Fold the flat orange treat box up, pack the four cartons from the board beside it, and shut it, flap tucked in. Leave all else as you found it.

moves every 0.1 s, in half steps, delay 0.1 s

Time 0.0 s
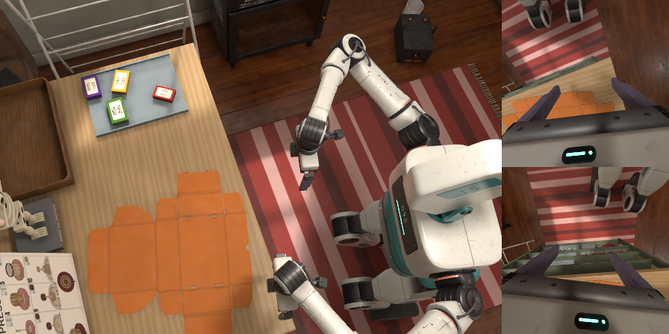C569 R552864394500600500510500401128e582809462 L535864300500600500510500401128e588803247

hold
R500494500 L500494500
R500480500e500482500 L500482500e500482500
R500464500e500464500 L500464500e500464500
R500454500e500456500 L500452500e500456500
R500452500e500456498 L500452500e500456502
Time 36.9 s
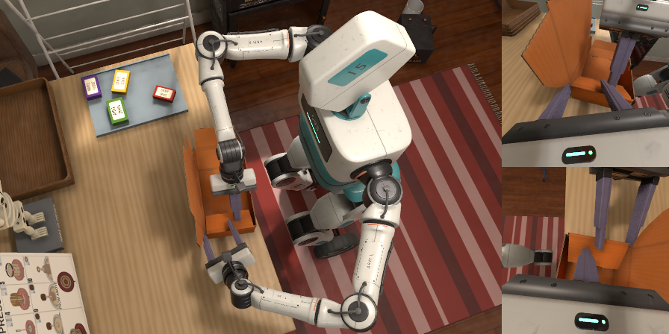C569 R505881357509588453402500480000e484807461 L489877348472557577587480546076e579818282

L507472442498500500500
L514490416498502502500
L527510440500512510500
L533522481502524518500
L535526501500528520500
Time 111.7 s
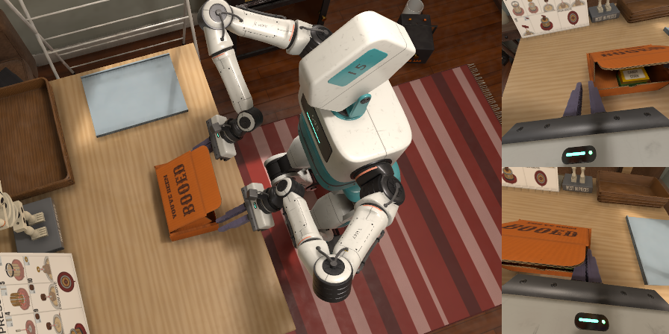C569 R464871402429568480475502597002e487790477 L491866347429568482474499597016e560784296

L499470486489526486494e558504472
L499472496487530486500
L500472498487530486500
L502474500487530484500
L502472500487530484500
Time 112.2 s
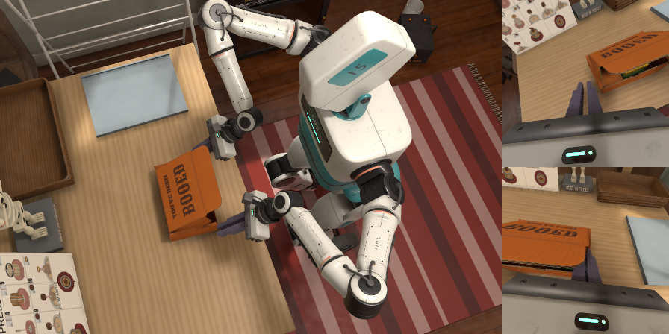C569 R464871402429568480475502597002e487790477 L492858342435575491500511599010e576784289

L502472500487530486500
L500474500487530486497
L498474502487530486500
L499474504487530486490
L499476506487528484500e493476514
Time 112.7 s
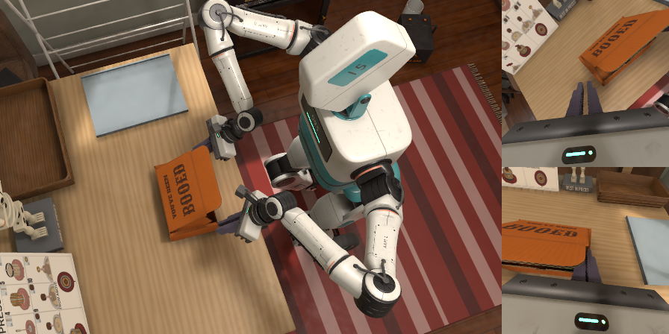C569 R464871402429568480475502597002e487790477 L492851342444583499530521593010e580780290

L496478511487528484500
L493478518487530486500
L492480524487530486500
L488484533487530486500
L484488542487530486500
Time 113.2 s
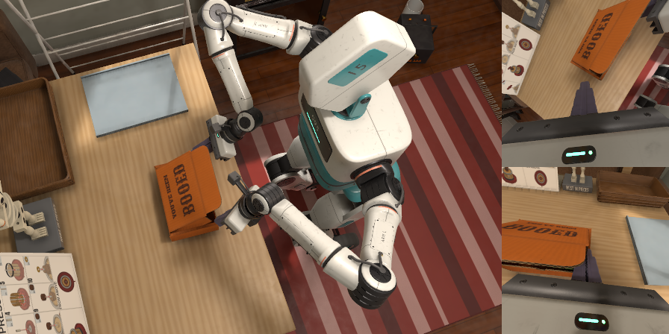C569 R464871402429568480475502597002e487790477 L491844346456590502557526578000e575774294

L483490550487530486500
L482490554487530486500
L480492555487528486500e441482554
L480494553487528486500e444484556
L484502552489530486500e445494554
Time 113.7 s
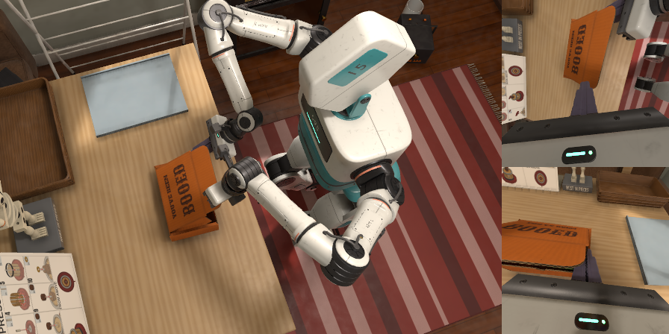C569 R464871402429568480475502597002e487790477 L486841360469595501580525555000e560769307

L485514550489530486500
L487526549487528486500
L490528545487526488500
L495520527495516493500
L498506509500506498500
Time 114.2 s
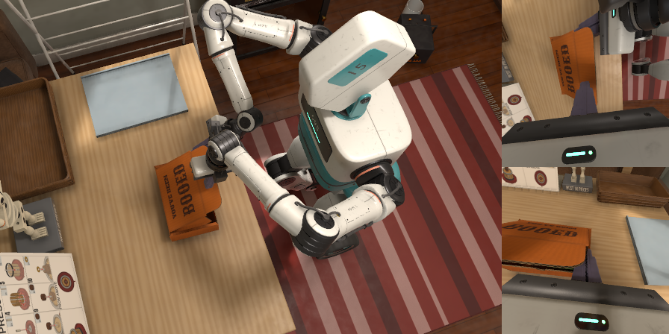C569 R464871402429568480475502597002e487790477 L483845374483598496594518528000e545770322

hold
hold
R500500500500500500514
hold
hold
hold
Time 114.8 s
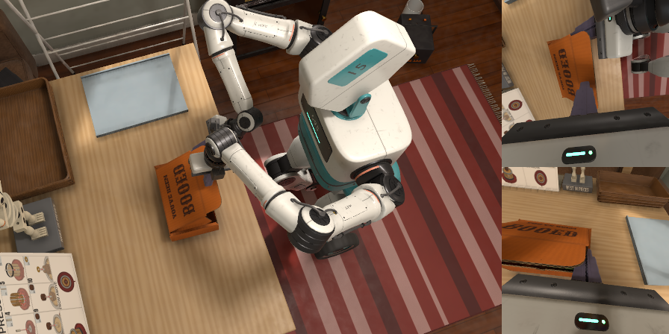C569 R464871402429568480475502597002e487790477 L482846375483599496595517526000e544771322

hold
hold
R507500503 L502502500
R537492513 L504508501
R566486526e505486493 L509512502
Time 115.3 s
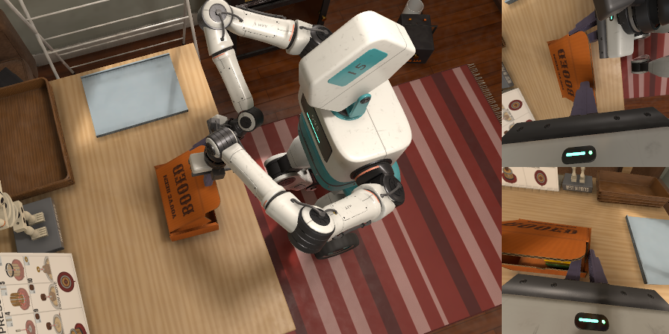C569 R466871403429568480475502597016e487790477 L483846375483598496595517526000e544771322

R549486541e507484517 L507508503500498500500
R512492553500500498500e510490553 L502504502
R481494551498498490500e518492590
R469494539498496480496
R471500516497494472500
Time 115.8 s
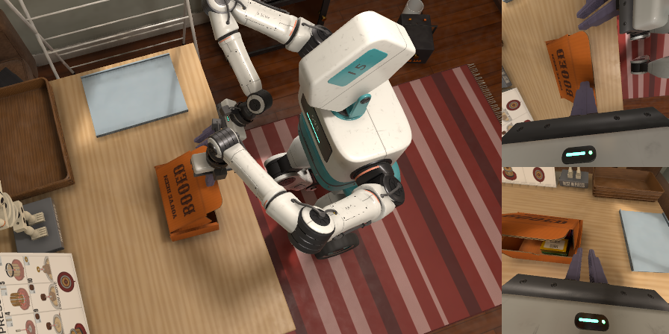C569 R472868414433571478474504596016e489787488 L484848375483598496595517526000e544771322

R477508496493492467494
R479512486493492465500
R480510483493492467494
R483510485493492467500
R485510485493492465500
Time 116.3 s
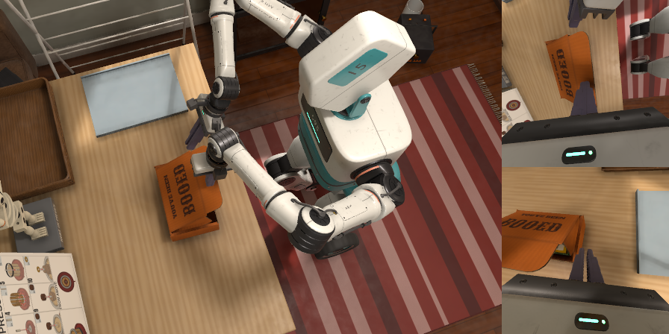C569 R465870413459586470471518594008e495789504 L484848375483599496595517526000e544771322

R485510485493492465500e495512497
R485510485493492467493
R485508485495492466500
R485508485495492464500
R485508485493490465500
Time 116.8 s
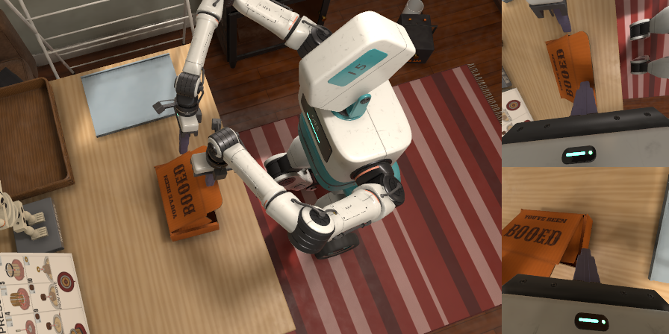C569 R461872408492593463473534590000e493794503 L484848375483598496595517526000e544771322

R487510486492492469500 L503506504
R493528487494496481500 L512530522
R500544490499498494500 L520556541
R501534494 L520568549
L516572550
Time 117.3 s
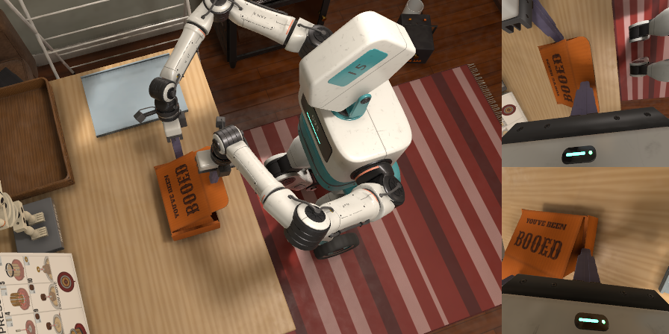C569 R459877405512590458476543587000e488802497 L487856381483598495595517526000e542772324

L509576547e469518541
L507574544
L507556535509500502500
L509538527519500502500
L508528521523500502500
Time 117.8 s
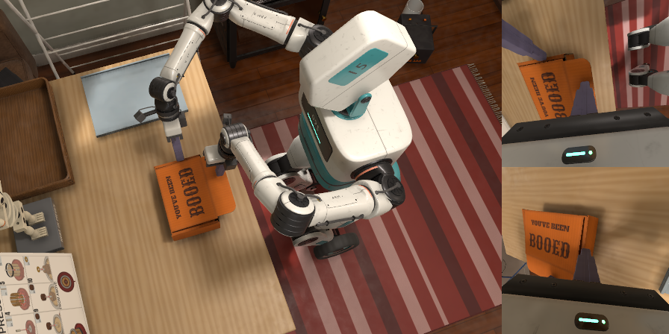C569 R459877405512590458476544587000e488803497 L490873393482598499595517527000e535777333

L508532519523502504500
L504546520527502505500
L503560518531500504500
L505566513522500500500
L503564505508500498500
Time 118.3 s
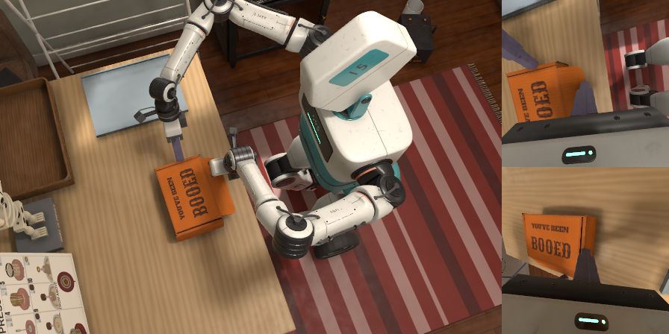C569 R459877404512590458476544587000e488803496 L492884397478595523594514530000e535786322

L498540500
hold
R501522504
hold
L493498497
L486482503499492496500
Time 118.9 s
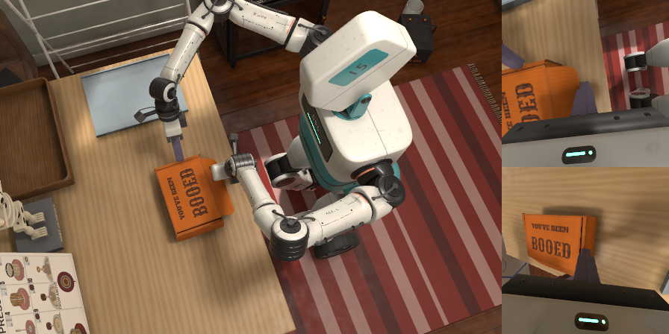C569 R459877404512590458476544587000e488803496 L492891398479595525594513530000e534791322

L477462507501486494500
L468444504506492489500
L465434497507502482500
L466430492508506480500
L466436492509506482500
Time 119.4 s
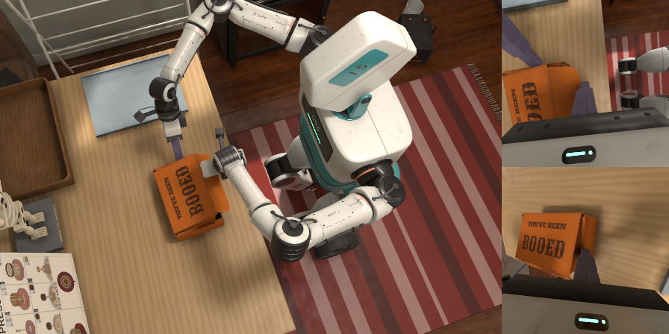C569 R458877405511590458476544587000e488803497 L488879398490596526594501535000e534790321

L457460488507506486500
L446484484508506488500
L439498481505504493500
L439504481
L455504487499500504500e491504516
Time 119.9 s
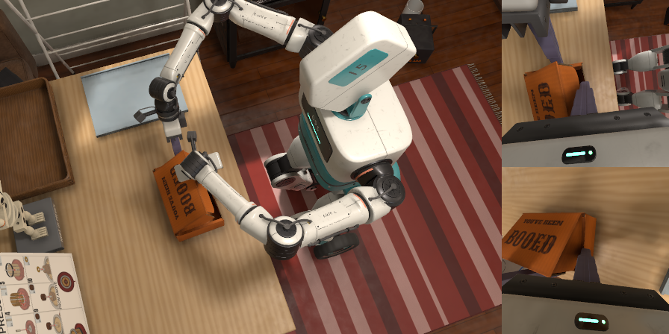C569 R458877405511590458476544587000e488803497 L476872394502595531594488531000e531796323

L476500494496498509500e503486504
R505522503 L521488504487496515500e517454493
L564472512479494516500e529422494
L579456509473494520500
L574448502471494520514
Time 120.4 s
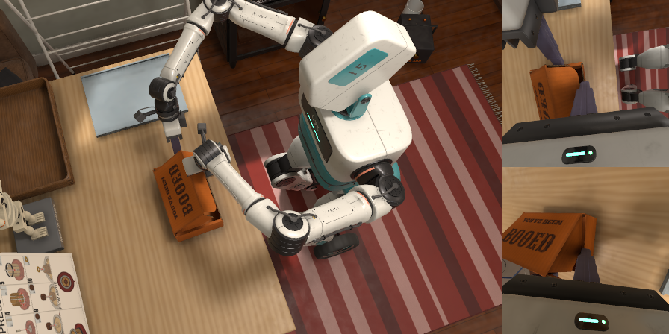C569 R458877404511590458476544587000e488803497 L481868395490597520594503535000e533788324

L544448487471496518500
L513450475472498514530
L496450468472498514500
L485452464475498517527
L468458453480498522500
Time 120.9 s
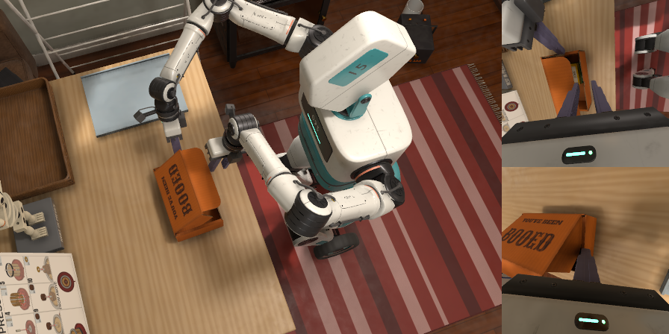C569 R458877404511590458476544587000e488803497 L489853389472596493590529534040e542768331

L457468447486500523500
L471484465493500516500
L487496488
hold
hold
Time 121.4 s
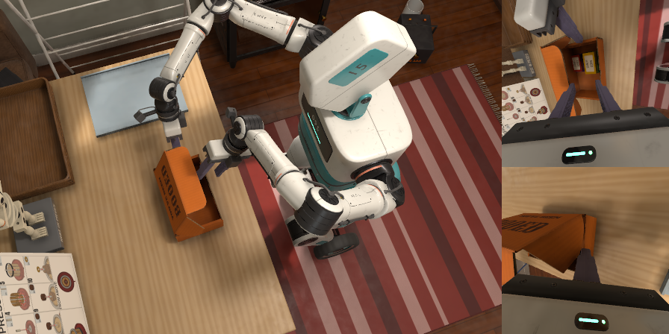C569 R458877404511590458476544587000e488803497 L482847381459590485584544531050e547762330

hold
hold
hold
L496504501
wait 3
L498476500
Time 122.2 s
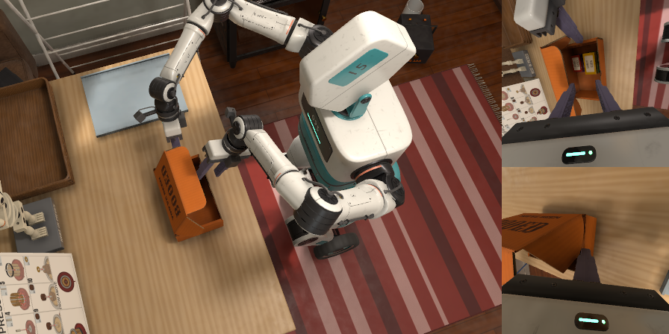C569 R458877404511590458476544587000e488803497 L482848381459590485584544531050e547763331

L498452500e518480500
L498442498
L493446497
L467470488
L437494478
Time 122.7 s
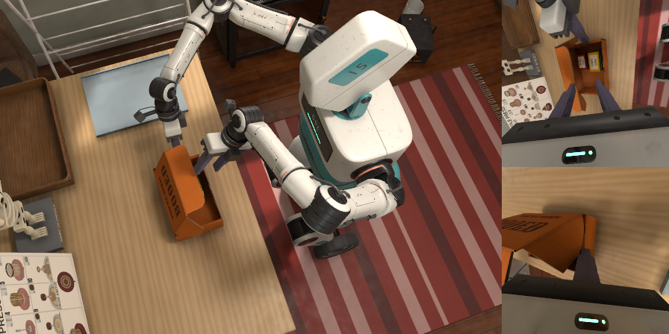C569 R458877404511590458476544587000e488802497 L481835381459590485584544531050e550759330

L423508472
L430510475500498500500
L465522487
L498536500
L516548507
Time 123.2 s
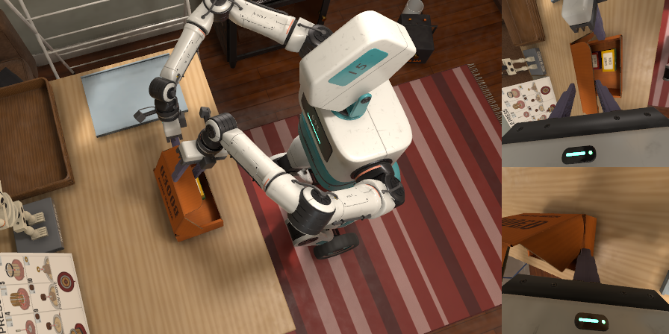C569 R458877404511590457476544587000e488802497 L467839376460590485584543532050e544765331

L520554508e498502502
L522556506
L522562508500500498495
L518580507
L513596506
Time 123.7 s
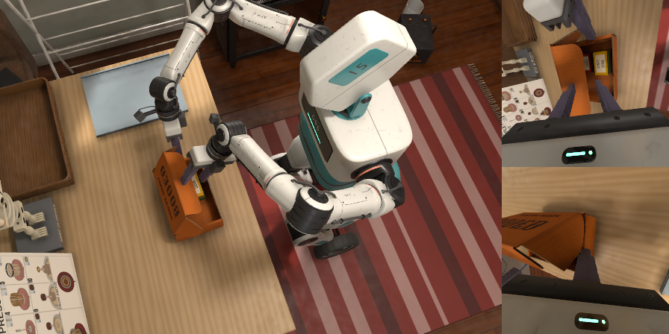C569 R458877405511590457476544586000e488803497 L472852378458589484583545531051e543766332

L506582501
L504554501502500498504
L505536503
L511534506
L531524510
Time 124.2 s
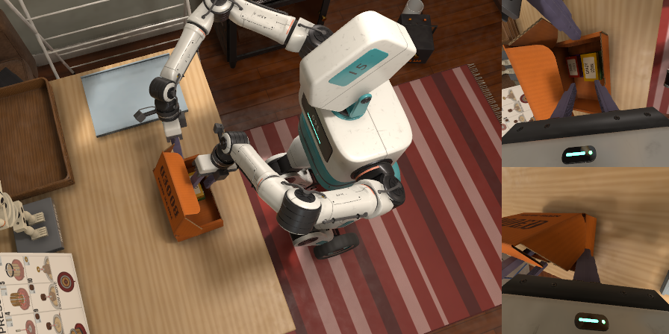C569 R458877404511590457476544587000e488803497 L474869379459590485584544532046e538772333

L544512516e506484511
L533522514
L513540506500500500500
L502544502
L500536500
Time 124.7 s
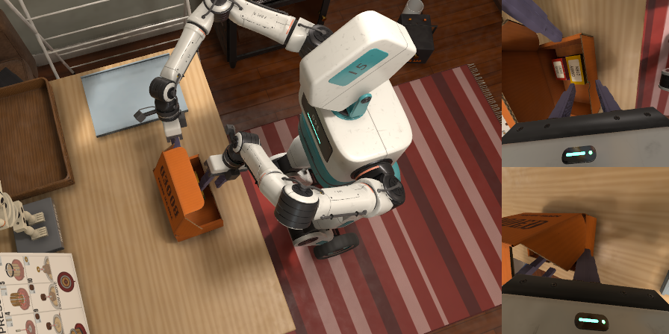C569 R458877404511590457476544587000e488803497 L482877381459590485584544532050e536772336

L498520500
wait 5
L498500498
hold
hold
hold
L519464492500504498500
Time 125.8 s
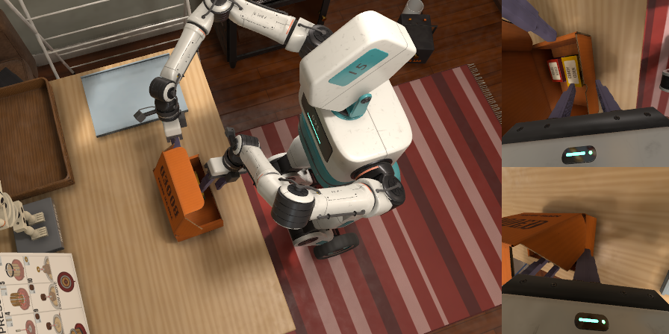C569 R458877404511590457476544587000e488803497 L482880382459590485584544532050e535775337

R505518505 L537432480502508498500
R504502511 L539440448503516495500
R500482522 L532468416505522493500e575486394
R484462544504502499500 L530480404507526493500e585502385
R471454561504506497516 L532480404505526493500
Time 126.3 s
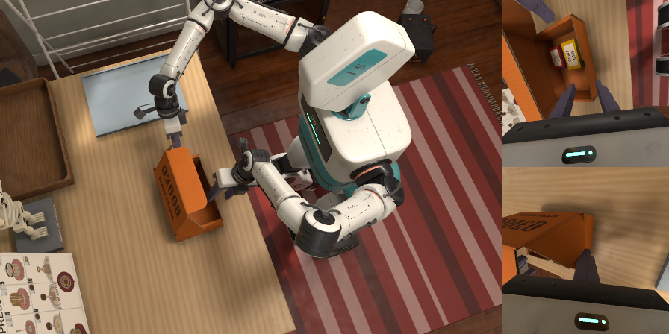C569 R458874408512590459476543587000e489802498 L490868368461592493589540521050e548768320

R465462550505514493500 L530480402504526491500
R464470525507524486530 L521480402504528491500e592560400
R465472509511528484500 L499480404504530491500e572566423
R466476505511528484518 L474482411506534491503e542552455
R468478502509528484500 L446480425506536491500
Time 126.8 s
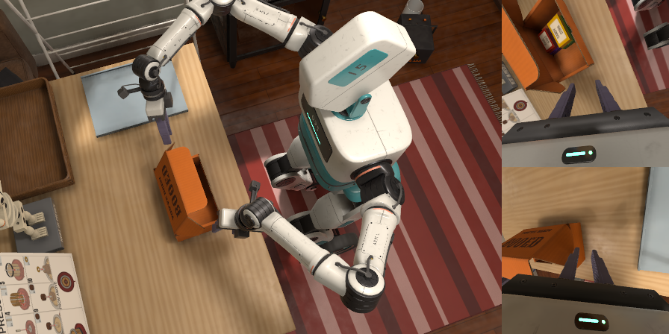C569 R449865417514592463498538592040e490798499 L494862342468594509595533498050e572780292

R471480496509528486510 L427480441504536491506
R478482480509528486500 L419486463504536491500
R486484462509528484507 L418492486504534491504
R498488437509526484500 L423498525504534491500
R507492421509524486500 L432504560507532493500
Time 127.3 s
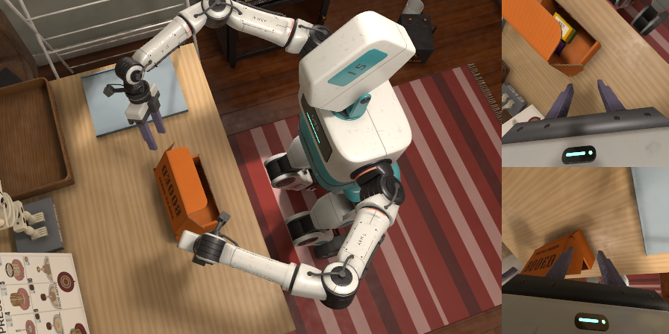C569 R443859411519592466528528592060e487796486 L474858332483596523592524468060e561788294

R514496428508516490500e495492425 L450504569505520495500e428508557
R515498444505506493500 L467500558503506495500
R514498456501502494500 L480498545501500496500
R511502465501500494500 L487500535501500496500
R511502475 L491502524
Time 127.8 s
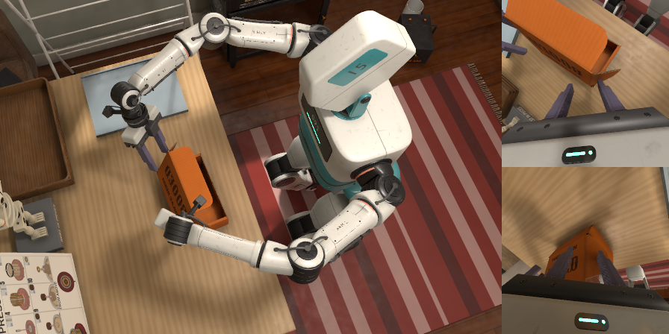C569 R446858395524592469539520590060e485795468 L464858347492595529588520457060e542791309

R509500486 L497500515
R505500495 L500500508
hold
hold
hold
hold
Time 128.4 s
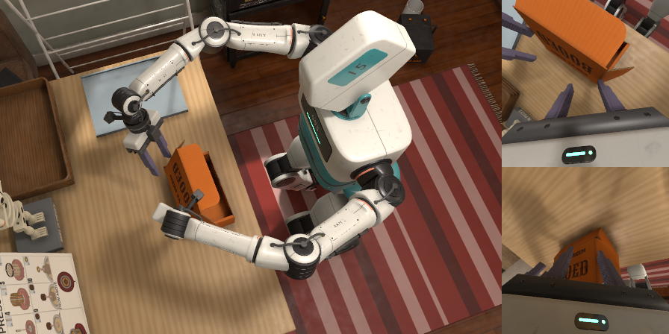C569 R448858392525592469539520590060e485795465 L463858350493595529588520457060e540791311

R500500500
hold
L502500500
hold
L500500500
hold
R495496503501494506497 L501496494502492502497
R488488511501484516500 L502490481507478503500
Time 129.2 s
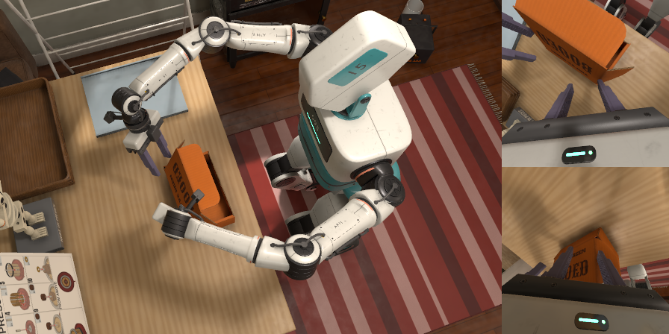C569 R447858392524592469538520590060e485795465 L463858350493595529589520458060e540791311

R483482516500476522500 L502482471509468504494
R479480516501474524500 L502482469509468504500
R481482516501474524493 L502482469507468505497
R485482517503474524500 L504482471507466505500
R490480520503474524500 L511482473509466504497e545484471
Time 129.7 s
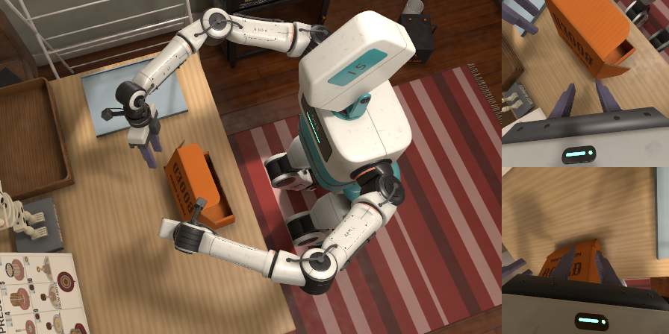C569 R443854396510596475512524596050e486791468 L464854343479592532596526487051e549789302

R494480524501474524500 L516480477509466504500
R501480528501474524496 L523480481509466504500
R508480531501474524500 L527480484507468505500
R511480533501474524497 L532480486507468505495
R513480534501474524500 L534480485509466504500
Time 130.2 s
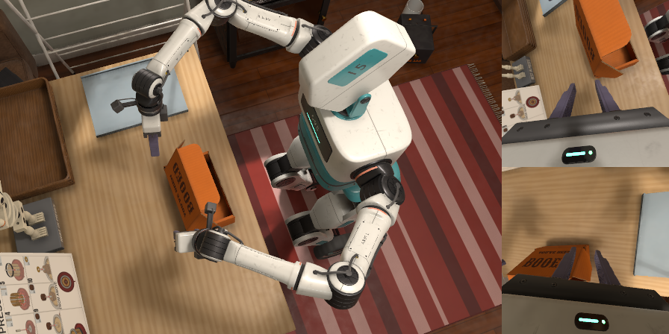C569 R443848404493597476482522596043e489784480 L469848337465589530593530520043e563785294

R514482532503474524500e523478555 L532482488509466504500
R516484529503474524500 L533484489509468504500
R518486527503474524497 L531486494509468504497e551486490
R521490522501474524500 L531490500509466504500e544488493
R526494517500474522500 L530494506509466504500e539502490
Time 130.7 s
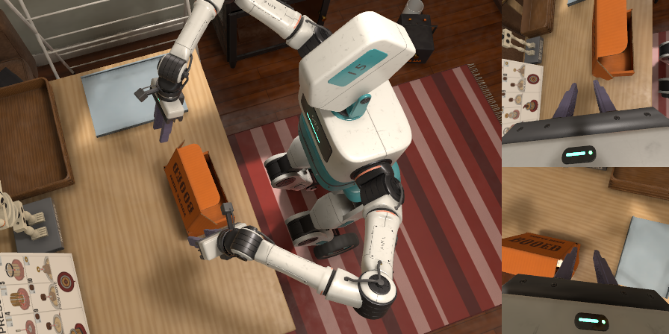C569 R447844412476594474454513588040e495780496 L478843334452584524580531551040e579782289

R531498512502474522500 L531498512509468504500e530512488
R532502508503474524500 L530502519509468504500e523510491
R536506505501474524500 L529506521509466502500e516502497
R538508505501474524497 L529508523509466502497e510498500
R538508505503474524500 L529506523509466504500
